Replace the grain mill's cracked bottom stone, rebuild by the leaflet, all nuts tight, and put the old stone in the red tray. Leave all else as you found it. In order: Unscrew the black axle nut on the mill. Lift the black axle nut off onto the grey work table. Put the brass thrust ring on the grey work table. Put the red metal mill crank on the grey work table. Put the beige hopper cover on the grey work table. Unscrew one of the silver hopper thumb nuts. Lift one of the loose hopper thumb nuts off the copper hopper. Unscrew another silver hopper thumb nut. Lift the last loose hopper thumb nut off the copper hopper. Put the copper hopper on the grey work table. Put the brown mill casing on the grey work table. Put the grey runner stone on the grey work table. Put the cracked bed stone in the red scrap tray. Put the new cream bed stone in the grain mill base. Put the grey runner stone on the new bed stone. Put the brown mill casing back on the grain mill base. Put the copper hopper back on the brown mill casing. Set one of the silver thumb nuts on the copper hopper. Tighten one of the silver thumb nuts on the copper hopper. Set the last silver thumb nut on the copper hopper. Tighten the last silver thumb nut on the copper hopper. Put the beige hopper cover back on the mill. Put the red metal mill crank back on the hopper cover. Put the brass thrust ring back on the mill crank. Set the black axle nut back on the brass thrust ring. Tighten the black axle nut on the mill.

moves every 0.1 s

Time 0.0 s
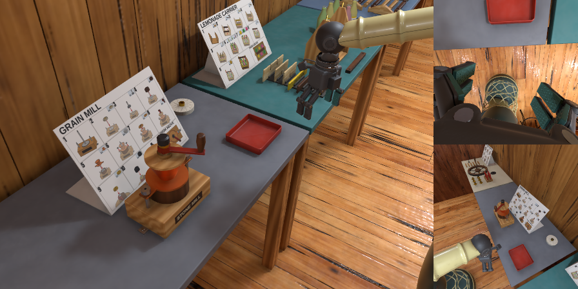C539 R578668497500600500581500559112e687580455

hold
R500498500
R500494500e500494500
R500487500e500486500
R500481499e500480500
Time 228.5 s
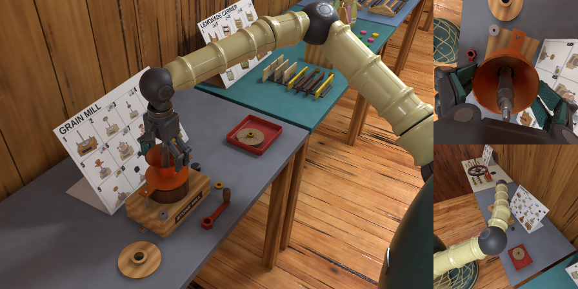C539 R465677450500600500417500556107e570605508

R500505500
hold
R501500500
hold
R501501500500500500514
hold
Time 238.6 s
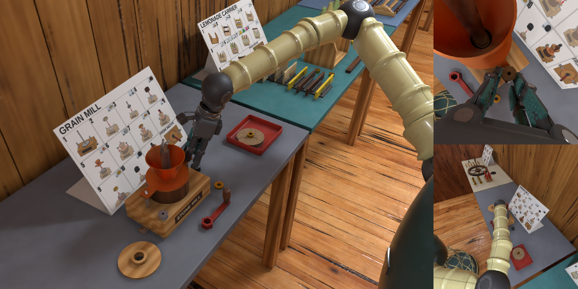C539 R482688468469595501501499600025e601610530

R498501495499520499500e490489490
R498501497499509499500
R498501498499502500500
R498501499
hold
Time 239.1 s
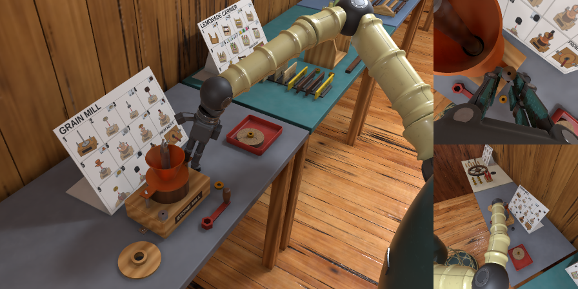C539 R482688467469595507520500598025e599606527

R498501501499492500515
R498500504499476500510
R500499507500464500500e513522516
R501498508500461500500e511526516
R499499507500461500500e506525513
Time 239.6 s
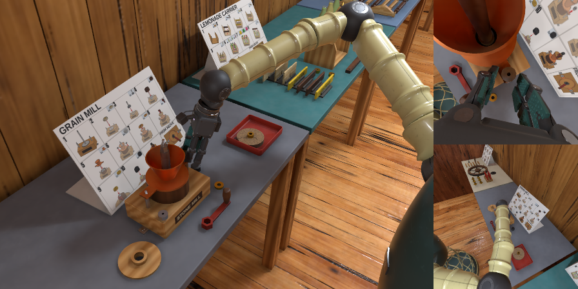C539 R482687470470595492475500597039e603614533

R496500506500460500500e501522509
R495500506499459500500e496520506
R495501505499459500500e491519503
R494501505500459500500e486517500
R493500503500458500500e480514496
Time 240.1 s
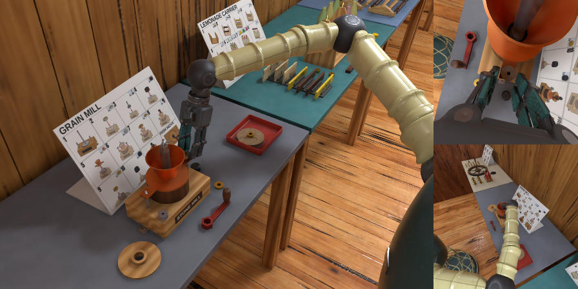C539 R479687473484595473415500552035e600625535

R492500501500457500500e475512493
R492500500500455501500e472511491
R492500499500453501500e468508487
R492500499500452500500e466507484
R493500497500460500500e470505485
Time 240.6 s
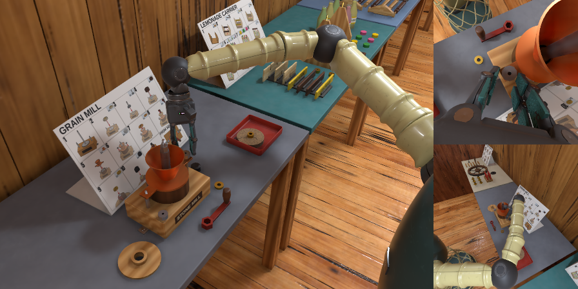C539 R475687474510595470405500469035e584630530

R494500496500472500500e478503488
R498500498501485500500
R500500500501495500500
hold
hold
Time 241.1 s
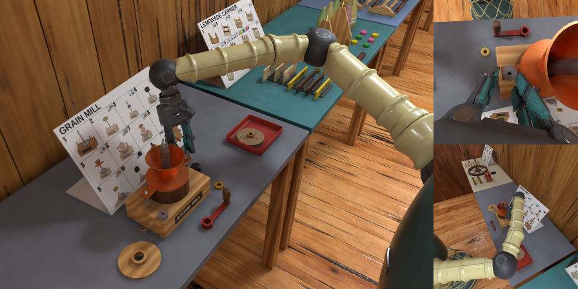C539 R474687473518595474417500444035e578631526

hold
hold
R500499499500500500465
hold
hold
R500500499
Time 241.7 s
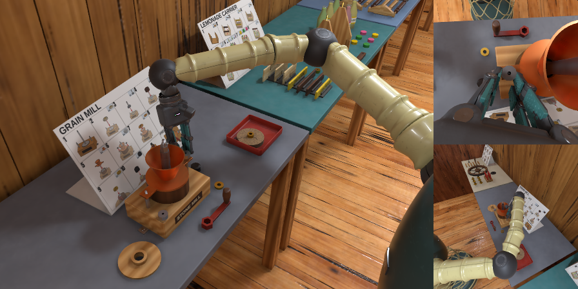C539 R474687473517595474417500445025e578631526

R502500500500510500500
R505500501500531500500
R508500502500546500500e532496517
R509500500501548500500e533495516
R509500499501546500500e532492513
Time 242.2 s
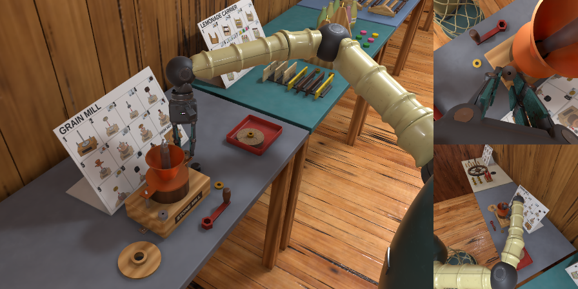C539 R477687474500595469400500500025e590629532

R508500497500545499500e527489509
R507500496500543499500e523487506
R506500494500542499500e519485503
R504500493499541499500e513482499
R503500493499539499500e508483497
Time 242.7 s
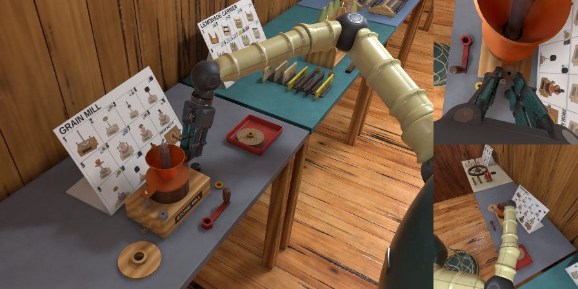C539 R481687472477595480432499573025e603621535

R502499492499539499500e503481494
R501499492499539500500e499478491
R500499491499539500500e493477488
R499499492499537500500e489478486
R498499493499530500500e488482486
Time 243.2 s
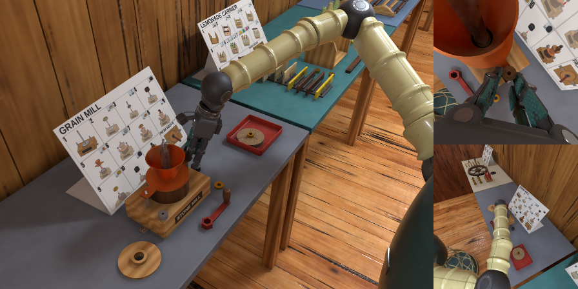C539 R482688468469595500499499600025e601609530

R498499495499522500500e490487489
R498499497499511500500e494494494
hold
hold
R498499502500483500514
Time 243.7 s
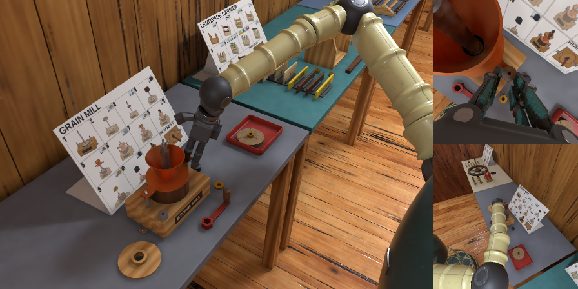C539 R482688467470595506520500598025e599605527

R499499505499466500510e513522516
R499500507499460500500e513528518
R498501509500460500500e509526515
R497500507500460501500e504523511
R496499506499460501500e499522508
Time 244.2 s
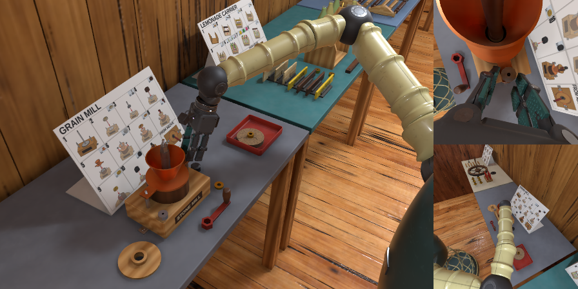C539 R481687471473595485452500588035e603617534

R496500506500460500500e493521505
R495501506500459500500e488519502
R493501504500458500500e483515498
R492500501500457500500e476513494
R492499500500456500500e474511492
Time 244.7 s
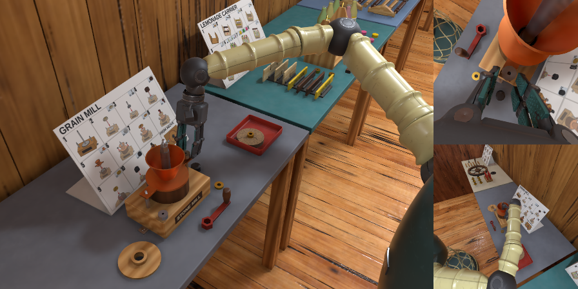C539 R478687473492595470404500528035e596627534

R491500500500454500500e468510488
R491500499500451500500e466508485
R492501497500456500500e470506485
R494500496500467500500e476503487
R497499497500480500500
